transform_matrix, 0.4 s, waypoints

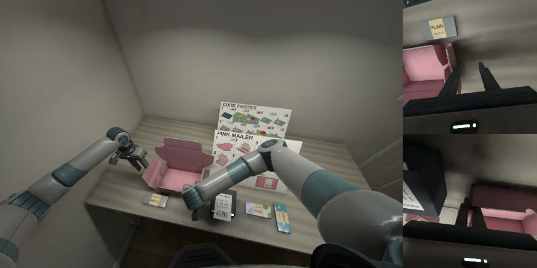R 457 -29 24, 48 -14 -87, 28 96 0, 9. L 567 272 85, -4 -14 -99, 28 95 -14, 50. Base. Camera 135 -5 806, 68 -6 -73, -9 -100 0
right matrix: -0.833 0.276 0.480 0.457 0.240 0.961 -0.136 -0.029 -0.499 0.002 -0.866 0.024; gripper: 0.009
left matrix: -0.960 0.277 -0.042 0.567 0.280 0.950 -0.139 0.272 0.001 -0.145 -0.989 0.085; gripper: 0.050
base: 0.000 0.000 0.000

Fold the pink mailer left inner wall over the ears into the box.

right matrix: -0.832 0.276 0.481 0.457 0.241 0.961 -0.136 -0.029 -0.499 0.003 -0.866 0.024; gripper: 0.007
left matrix: -0.961 0.264 -0.085 0.545 0.277 0.915 -0.294 0.200 0.000 -0.306 -0.952 0.079
